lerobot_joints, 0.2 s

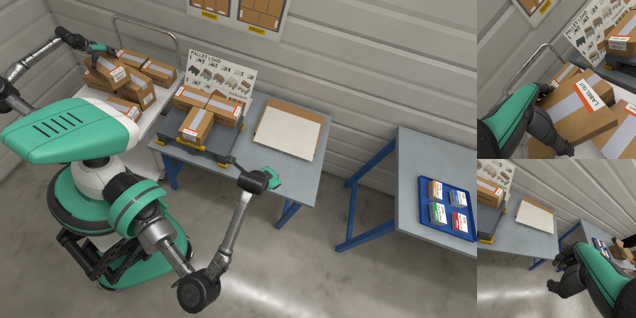R joints 97 104 -47 116 -84 87 -160, 403 -440 365, 0 1 -100, 100 -8 0, 30, tips 15 24 125, 21 70 125, 4 70 125, -12 70 122, -28 72 109. L joints 72 110 -49 102 101 -62 1, 444 549 275, 0 1 -100, -100 -8 0, 96, tips 14 17 121, 22 -111 121, 4 -110 123, -12 -110 120, -28 -104 102. Torso joints 165. Base. Camera 15 -555 1160, 45 26 -85, 64 -76 11
{"right_j1.pos": 96.8, "right_j2.pos": 103.7, "right_j3.pos": -47.1, "right_j4.pos": 116.2, "right_j5.pos": -83.7, "right_j6.pos": 87.1, "right_j7.pos": -159.8, "right_grip.pos": 31, "right_thumb_x.pos": 15.0, "right_thumb_y.pos": 24.4, "right_thumb_z.pos": 124.5, "right_index_x.pos": 21.0, "right_index_y.pos": 69.6, "right_index_z.pos": 125.2, "right_middle_x.pos": 4.1, "right_middle_y.pos": 69.6, "right_middle_z.pos": 124.9, "right_ring_x.pos": -12.4, "right_ring_y.pos": 69.7, "right_ring_z.pos": 121.7, "right_little_x.pos": -27.7, "right_little_y.pos": 72.3, "right_little_z.pos": 109.2, "left_j1.pos": 72.0, "left_j2.pos": 109.9, "left_j3.pos": -48.9, "left_j4.pos": 101.5, "left_j5.pos": 101.2, "left_j6.pos": -61.8, "left_j7.pos": 1.0, "left_grip.pos": 100, "left_thumb_x.pos": 14.2, "left_thumb_y.pos": 16.8, "left_thumb_z.pos": 120.7, "left_index_x.pos": 21.6, "left_index_y.pos": -111.1, "left_index_z.pos": 121.3, "left_middle_x.pos": 4.5, "left_middle_y.pos": -110.1, "left_middle_z.pos": 123.1, "left_ring_x.pos": -12.3, "left_ring_y.pos": -110.1, "left_ring_z.pos": 120.0, "left_little_x.pos": -28.0, "left_little_y.pos": -103.6, "left_little_z.pos": 102.5, "t1.pos": 165.1, "forward.pos": 0.0, "left.pos": 0.0, "turn_left.pos": 0.0}

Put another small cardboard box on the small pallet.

{"right_j1.pos": 96.8, "right_j2.pos": 103.8, "right_j3.pos": -47.2, "right_j4.pos": 116.2, "right_j5.pos": -83.7, "right_j6.pos": 87.0, "right_j7.pos": -159.9, "right_grip.pos": 32, "right_thumb_x.pos": 15.1, "right_thumb_y.pos": 24.6, "right_thumb_z.pos": 125.1, "right_index_x.pos": 20.9, "right_index_y.pos": 69.7, "right_index_z.pos": 125.2, "right_middle_x.pos": 4.1, "right_middle_y.pos": 69.1, "right_middle_z.pos": 125.4, "right_ring_x.pos": -12.5, "right_ring_y.pos": 69.7, "right_ring_z.pos": 121.8, "right_little_x.pos": -27.6, "right_little_y.pos": 72.1, "right_little_z.pos": 109.2, "left_j1.pos": 71.8, "left_j2.pos": 107.1, "left_j3.pos": -46.1, "left_j4.pos": 106.4, "left_j5.pos": 101.1, "left_j6.pos": -62.9, "left_j7.pos": 2.3, "left_grip.pos": 100, "left_thumb_x.pos": 11.2, "left_thumb_y.pos": -0.6, "left_thumb_z.pos": 123.9, "left_index_x.pos": 20.8, "left_index_y.pos": -93.4, "left_index_z.pos": 126.0, "left_middle_x.pos": 4.9, "left_middle_y.pos": -100.6, "left_middle_z.pos": 124.6, "left_ring_x.pos": -11.8, "left_ring_y.pos": -103.3, "left_ring_z.pos": 122.2, "left_little_x.pos": -28.0, "left_little_y.pos": -104.4, "left_little_z.pos": 102.6, "t1.pos": 165.2, "forward.pos": -0.1, "left.pos": 0.0, "turn_left.pos": 0.0}
